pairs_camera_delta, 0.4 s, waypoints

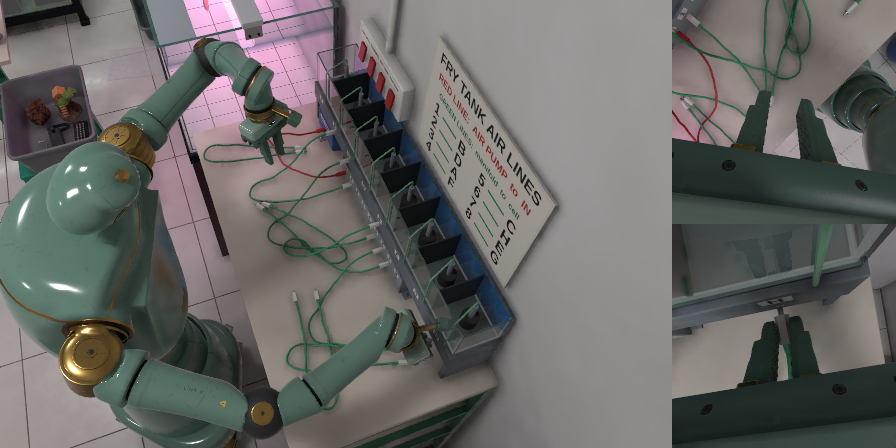R 201 267 1285, 45 29 85, 36 81 -47, 12. L -143 -161 1307, 12 62 77, -65 64 -41, 26. Base. Camera 1351, 2 -53 -85

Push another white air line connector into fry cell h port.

R: position x=+14 y=-4 z=+3 rotation rx=+0.0 ry=+0.2 rz=-0.1 grip=-12 | L: position x=+0 y=+0 z=+0 | base forward=-1 left=+0 turn_left=-0.1
